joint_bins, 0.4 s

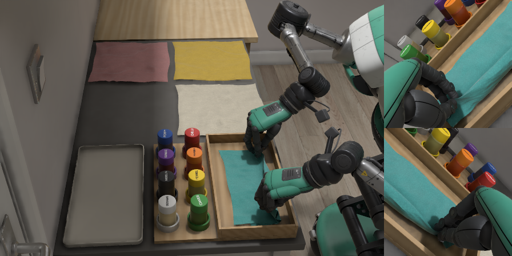R joints 138 18 -90 111 -114 84 -95, 542 85 39, 14 2 -99, 97 19 14, 0, tips 15 41 126, 26 48 125, 6 51 127, -10 43 56, -22 42 51. L joints 123 88 -74 128 84 -69 28, 542 279 44, 11 -2 -99, -96 25 -11, 0, tips 17 -45 122, 24 -56 125, 6 -53 123, -10 -43 56, -22 -42 51. Torso joints 35. Base. Camera 779 1009 863, -6 -78 -63, -100 7 1

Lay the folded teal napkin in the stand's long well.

128 129 128 128 128 128 128 0 128 127 129 128 129 129 128 128 128 128 128 128 128 128 128 126 129 127 129 126 131 128 0 128 128 128 128 128 128 128 128 128 128 128 128 128 128 128 128 128 128 128
